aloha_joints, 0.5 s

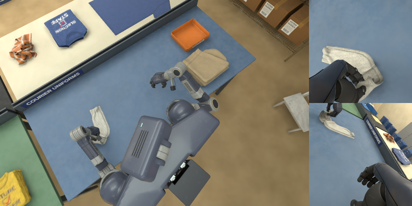R joints 106 55 -71 118 86 -90 -33, 332 -346 973, 0 0 -100, 79 61 0, 44, tips 15 17 124, 21 76 125, 4 76 125, -13 77 122, -28 79 109. L joints 21 29 -30 98 23 -115 -45, 424 191 868, -20 42 -88, -41 79 47, 0, tips 16 -43 122, 21 -59 125, 4 -58 124, -13 -53 122, -28 -56 109. Torso joints 581. Base. Camera 17 27 2016, 23 -24 -94, -74 -67 -1
[0.375, 0.499, -0.522, 1.708, 0.410, -2.010, -0.793, 0.00, 0.016, -0.043, 0.122, 0.021, -0.059, 0.125, 0.004, -0.058, 0.124, -0.013, -0.053, 0.122, -0.028, -0.056, 0.109, 1.853, 0.955, -1.242, 2.054, 1.497, -1.569, -0.577, 0.46, 0.015, 0.017, 0.124, 0.021, 0.076, 0.125, 0.004, 0.076, 0.125, -0.013, 0.077, 0.122, -0.028, 0.079, 0.109, 0.581, 0.000, 0.000, 0.000]

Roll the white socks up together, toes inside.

[0.438, 0.827, -1.054, 1.467, 0.669, -2.009, -0.391, 0.00, 0.017, -0.058, 0.116, 0.020, -0.047, 0.121, 0.004, -0.054, 0.123, -0.013, -0.053, 0.122, -0.028, -0.056, 0.109, 1.854, 0.954, -1.242, 2.055, 1.496, -1.569, -0.578, 0.46, 0.015, 0.017, 0.124, 0.021, 0.076, 0.125, 0.004, 0.076, 0.125, -0.012, 0.077, 0.122, -0.028, 0.078, 0.109, 0.581, 0.000, 0.000, 0.000]
